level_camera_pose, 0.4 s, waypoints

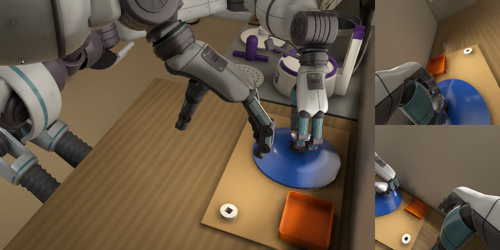R 54 407 475, 0 100 0, 93 0 -38, 119, tips 21 -14 152, 30 130 154, 6 130 155. L 270 591 678, 0 100 1, -3 -1 100, 38, tips 23 -29 153, 30 -87 154, 5 -88 154. Base. Camera 676, 0 64 77, 100 1 0
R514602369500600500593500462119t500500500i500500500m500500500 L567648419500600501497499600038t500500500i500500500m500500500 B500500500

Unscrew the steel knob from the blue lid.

L568648419501600500449500586024t500475493i499515497m501510497
